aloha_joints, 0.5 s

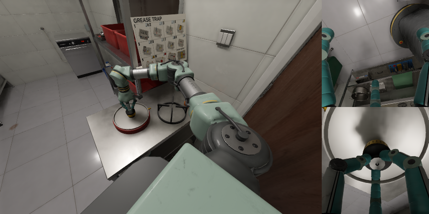R joints 87 42 -94 84 -123 101 102, 560 -276 105, 0 0 -100, 2 100 0, 21, tips 0 -17 146, 20 5 146, -14 9 145. L joints 105 64 -85 117 -123 129 -82, 404 330 271, 0 0 -100, 0 -100 0, 142, tips 0 82 147, 71 -41 147, -71 -41 147. Torso joints 365. Base. Head -47 45. Camera 82 -60 602, 49 -52 -70, -73 -69 0
[1.827, 1.123, -1.483, 2.041, -2.139, 2.259, -1.433, 1.00, 0.000, 0.082, 0.147, 0.071, -0.041, 0.147, -0.071, -0.041, 0.147, 1.525, 0.733, -1.642, 1.469, -2.143, 1.767, 1.777, 0.14, 0.000, -0.017, 0.146, 0.020, 0.005, 0.146, -0.014, 0.009, 0.145, 0.365, 0.000, 0.000, 0.000, -0.814, 0.779]

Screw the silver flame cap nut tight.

[1.825, 1.120, -1.484, 2.036, -2.139, 2.257, -1.436, 1.00, 0.000, 0.082, 0.147, 0.071, -0.041, 0.147, -0.071, -0.041, 0.147, 1.487, 0.732, -1.578, 1.460, -2.197, 1.813, 2.385, 0.04, 0.001, -0.002, 0.138, -0.007, 0.005, 0.134, -0.002, -0.005, 0.135, 0.365, 0.000, 0.000, 0.000, -0.812, 0.779]
